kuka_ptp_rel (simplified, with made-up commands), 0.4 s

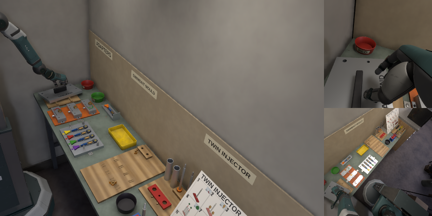R joints 75 32 125 -20 36, 230 -505 101, 39 -9 -91, -23 -97 0, 25, tips 15 19 125, 15 75 126, 6 44 74. Torso joints 628. Base. Camera -1395 -82 1069, 63 -53 -57, -57 -81 12

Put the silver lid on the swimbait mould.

GRIP(71.8)
SET_thumb({thumb_x 0.0, thumb_y -17.3, thumb_z -1.7})
SET_index({index_x 0.1, index_y 16.0, index_z -2.1})
